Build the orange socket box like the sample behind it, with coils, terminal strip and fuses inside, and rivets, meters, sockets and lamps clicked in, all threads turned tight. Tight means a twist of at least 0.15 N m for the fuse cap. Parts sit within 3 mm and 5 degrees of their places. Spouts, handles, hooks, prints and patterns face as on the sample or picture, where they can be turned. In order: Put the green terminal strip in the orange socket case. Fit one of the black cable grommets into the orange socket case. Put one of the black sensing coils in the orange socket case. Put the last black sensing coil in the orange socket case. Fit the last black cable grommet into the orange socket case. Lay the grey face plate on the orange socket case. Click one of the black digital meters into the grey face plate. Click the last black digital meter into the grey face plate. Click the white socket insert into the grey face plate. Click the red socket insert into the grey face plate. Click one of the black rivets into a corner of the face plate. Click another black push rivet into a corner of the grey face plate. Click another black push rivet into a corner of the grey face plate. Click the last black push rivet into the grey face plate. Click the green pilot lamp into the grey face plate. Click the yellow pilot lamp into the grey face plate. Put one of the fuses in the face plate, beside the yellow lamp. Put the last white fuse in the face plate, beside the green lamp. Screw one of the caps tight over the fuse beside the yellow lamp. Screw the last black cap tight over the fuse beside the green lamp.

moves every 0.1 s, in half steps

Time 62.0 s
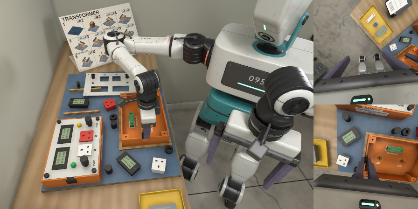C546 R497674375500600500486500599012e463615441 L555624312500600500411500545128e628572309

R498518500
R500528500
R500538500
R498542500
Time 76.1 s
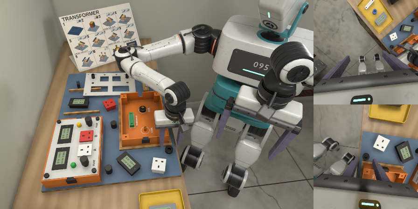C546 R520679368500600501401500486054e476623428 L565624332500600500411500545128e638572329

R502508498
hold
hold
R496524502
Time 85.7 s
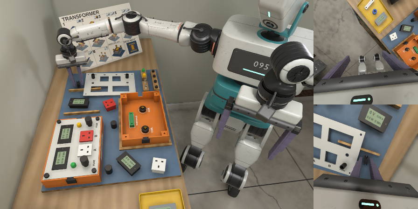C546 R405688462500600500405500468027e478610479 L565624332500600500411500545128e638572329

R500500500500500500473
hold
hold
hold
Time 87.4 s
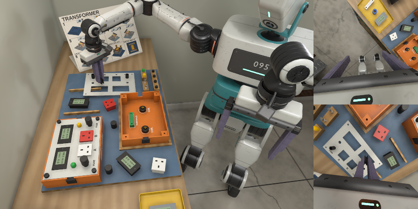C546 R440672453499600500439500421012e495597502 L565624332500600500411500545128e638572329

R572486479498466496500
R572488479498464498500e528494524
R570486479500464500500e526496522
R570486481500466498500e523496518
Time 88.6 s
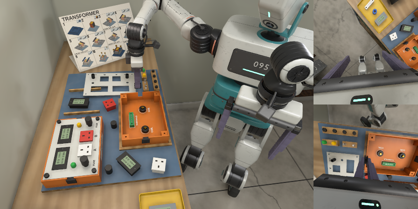C546 R485669440500600500512500401012e507594512 L565624332500600500411500545128e638572329

R518540495500490500500
R506526498
hold
hold
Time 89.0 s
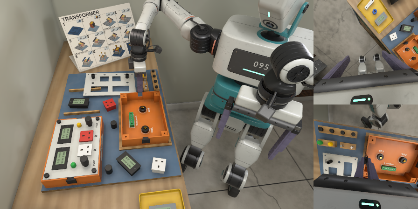C546 R487673440500600500515500401012e507595512 L565624332500600500411500545128e638572329

hold
hold
hold
R498500500
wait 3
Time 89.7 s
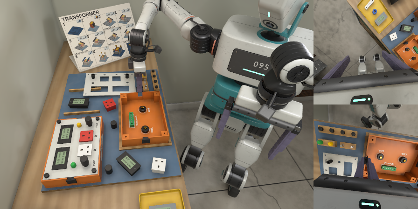C546 R486673440500600500515500401012e507595512 L565624332500600500411500545128e638572329

R500506500
R502512500
R502520500
R502528500
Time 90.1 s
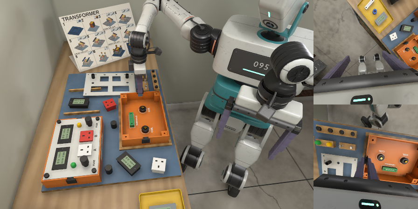C546 R487676440500600500515500401012e506595512 L565624332500600500411500545128e638572329

R500534500
R500538500
R500534502
R500526502
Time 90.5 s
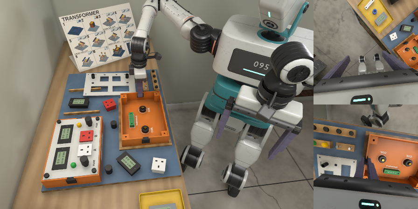C546 R487682440500600500515500401012e505594510 L565624332500600500411500545128e638572329

R500522500
R500518500
R500512500
R500504502
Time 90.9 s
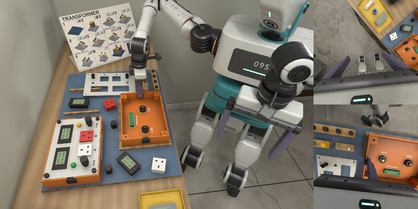C546 R487682440500600500515500401012e505594510 L565624332500600500411500545128e638572329

R500502502
hold
hold
hold
R500502500500500498512
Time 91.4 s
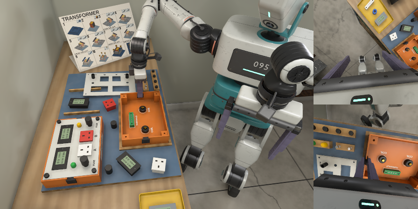C546 R487682440500600500515500401012e505594510 L565624332500600500411500545128e638572329

hold
hold
hold
hold
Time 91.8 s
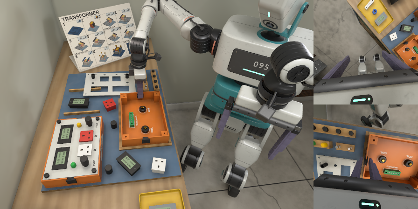C546 R487683440500600500515500401024e505594510 L565624332500600500411500545128e638572329

hold
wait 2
R500478500
R498456502500502500517e513504511
R487450511500514500500e519504513
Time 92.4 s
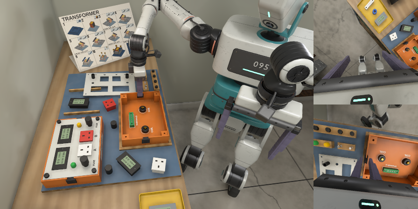C546 R486678440500600500514500401024e506595511 L565624332500600500411500545128e638572329

R474454520500528500500e521498514
R468472528500534500500e523496516
R468490528498536500500
R466498528498538500500
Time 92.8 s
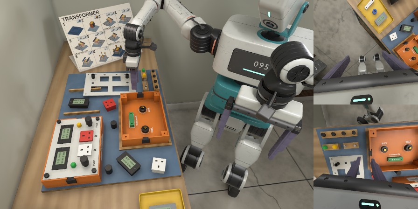C546 R480671446500600499490499401041e511594514 L565624332500600500411500545128e638572329

R466500528500538502500
R466500530500536502500
R466500530498536500500
R466500530498536500500
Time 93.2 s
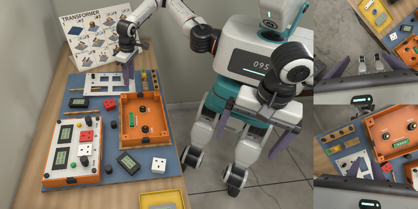C546 R472671452500600498462498408041e514593516 L565624332500600500411500545128e638572329

R466500528500536502500e508502505
R468500528500538502500
R466498530500538502500
R466498530500536502500
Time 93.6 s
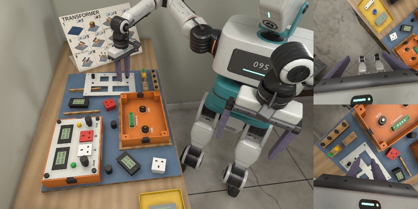C546 R465671458498600497437497423041e515592516 L565624332500600500411500545128e638572329

R466500528500536502500
R466500528500536502500
R466498530500536502500
R466498530500536502500e496506500
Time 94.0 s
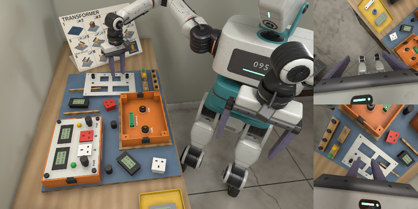C546 R457670465496600498418496443041e515591516 L565624332500600500411500545128e638572329

R468500528500536502500e496504500
R466500528500536502500e496496498
R466502530500536502500e492498495
R468512528500534502500e490502495
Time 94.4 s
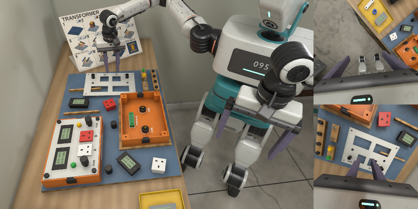C546 R449671471495600498405495469041e514592515 L565624332500600500411500545128e638572329

R472526526500532502500e490504495
R481538517502522502500e488508495
R489542507502510502500
R496526502
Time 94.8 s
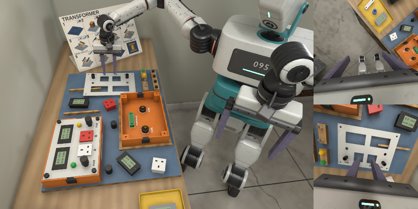C546 R445678475494600500401494486041e511593514 L565624332500600500411500545128e638572329

R500508502
hold
hold
hold
hold
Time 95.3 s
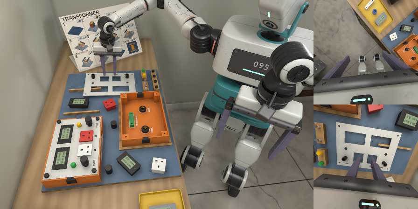C546 R445679475493600500401494486041e511593514 L565624332500600500411500545128e638572329

R500526500
R500550500498500500500
R498548498
R498534498
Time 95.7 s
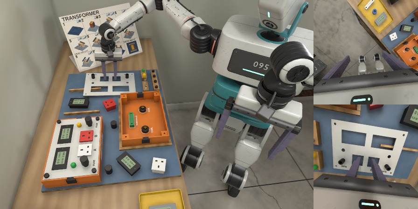C546 R445688475494600499401494486041e509595513 L565624332500600500411500545128e638572329

R500518500
hold
R500500500
R500500500500500500467
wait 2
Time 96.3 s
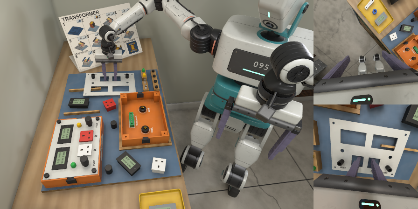C546 R445690475494600499401493486041e509595513 L565624332500600500411500545128e638572329

hold
hold
hold
hold
hold
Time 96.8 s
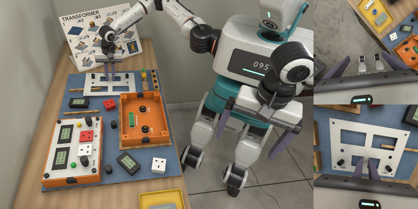C546 R445690475494600499401493486018e509595513 L565624332500600500411500545128e638572329

R500480500
R500458498
R505432492500504500500e514494507
R513418483500510500500
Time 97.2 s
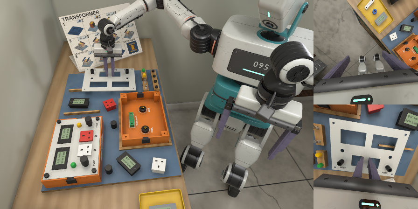C546 R445679474494600500401494488018e510594514 L564624332500600500411500545128e638572329

R526436468498522498500
R540466453498532498500
R544484445500536498500
R546490443500536498500
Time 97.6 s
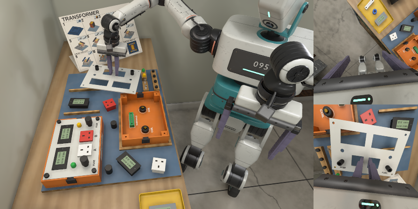C546 R454672464495600502401495513018e512590514 L565624332500600500411500545128e638572329

R546492443498536498500
R546492445498538498500e490502495
R546492445498538498500
R544492443496536498500
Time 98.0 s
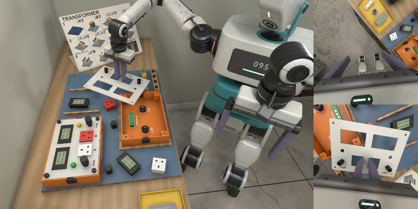C546 R464670451496600502409496541018e509589512 L565624332500600500411500545128e638572329

R546492443498536498500
R546492445498536498500
R546492445498536498500
R546492443498538498500
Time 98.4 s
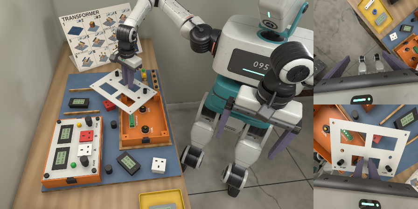C546 R475669439498600503424497565018e503589508 L565624332500600500411500545128e638572329

R546492445498538500500e468514478
R544492445496536500500e466522475
R544492445496536500500
R546492443498538498500
